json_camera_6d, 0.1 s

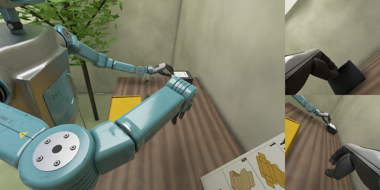R 134 91 559, -2 79 61, 53 -51 68, 26, tips 15 27 124, 21 67 125, 4 67 126. L 203 -149 997, 84 42 34, -54 68 50, 3, tips 15 -36 125, 21 -54 126, 4 -54 127. Base. Camera 562, 1 -80 -60
{"right": {"position": [0.134, 0.091, 0.559], "rotation": [-0.847, -0.336, 0.413, 0.532, -0.506, 0.680], "gripper": 0.026, "thumb": [0.015, 0.027, 0.124], "index": [0.021, 0.067, 0.125], "middle": [0.004, 0.067, 0.126]}, "left": {"position": [0.203, -0.149, 0.997], "rotation": [0.022, 0.605, -0.796, -0.538, 0.678, 0.501], "gripper": 0.003, "thumb": [0.015, -0.036, 0.125], "index": [0.021, -0.054, 0.126], "middle": [0.004, -0.054, 0.127]}, "base": [0.000, 0.000, 0.000]}

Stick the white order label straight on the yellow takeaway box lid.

{"right": {"position": [0.135, 0.091, 0.559], "rotation": [-0.847, -0.336, 0.413, 0.532, -0.505, 0.680], "gripper": 0.026, "thumb": [0.015, 0.026, 0.124], "index": [0.021, 0.067, 0.125], "middle": [0.004, 0.067, 0.125]}, "left": {"position": [0.204, -0.148, 0.998], "rotation": [0.022, 0.605, -0.796, -0.540, 0.678, 0.500], "gripper": 0.000, "thumb": [0.015, -0.042, 0.123], "index": [0.021, -0.050, 0.125], "middle": [0.004, -0.051, 0.124]}, "base": [0.000, 0.000, 0.000]}
